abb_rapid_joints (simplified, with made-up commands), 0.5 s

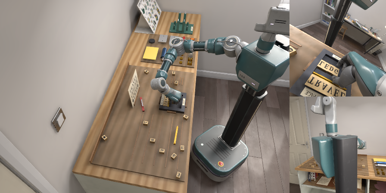R joints 59 59 -73 94 109 -99 -97, 393 -251 904, -14 -13 -98, -70 71 0, 20, tips 15 22 124, 15 70 125, 7 43 70, -10 41 62, -21 40 56. Torso joints 738. Base. Camera 1071 436 2030, -36 -55 -75, -83 56 -2
MoveAbsJ [59.2,58.8,-72.7,93.7,108.6,-98.5,-96.9], v10, fine, tool0;
g_MoveTo 19.5;
Set_thumb [15.0,22.4,124.2];
Set_index [14.9,70.4,125.3];
Set_middle [6.8,43.4,69.7];
Set_ring [-9.6,41.3,61.6];
Set_little [-21.5,39.6,55.7];
Set_torso [738.4];
Set_base [0.0,0.0,0.0];

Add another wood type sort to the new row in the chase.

MoveAbsJ [60.1,58.9,-72.1,94.3,109.3,-99.5,-95.9], v10, fine, tool0;
Set_thumb [15.1,21.8,124.2];
Set_index [14.9,70.9,125.3];
Set_middle [5.8,43.4,73.6];
Set_ring [-9.6,40.2,65.4];
Set_little [-21.1,38.9,58.5];
